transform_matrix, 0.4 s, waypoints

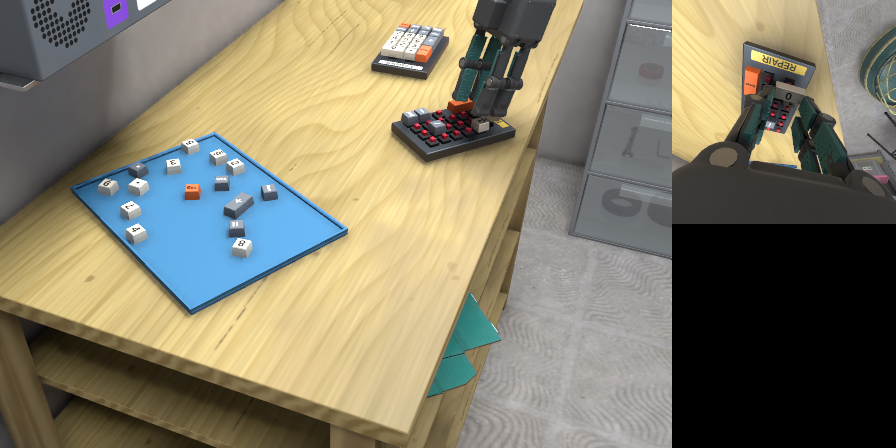R 582 -604 66, 20 17 -96, -65 76 0, 34. Camera 555 317 539, 19 -77 -61, -97 -25 1
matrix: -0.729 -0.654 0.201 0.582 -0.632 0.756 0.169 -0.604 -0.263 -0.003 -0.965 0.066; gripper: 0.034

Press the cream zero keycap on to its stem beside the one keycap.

matrix: -0.729 -0.654 0.201 0.582 -0.632 0.756 0.170 -0.606 -0.263 -0.004 -0.965 0.058; gripper: 0.024
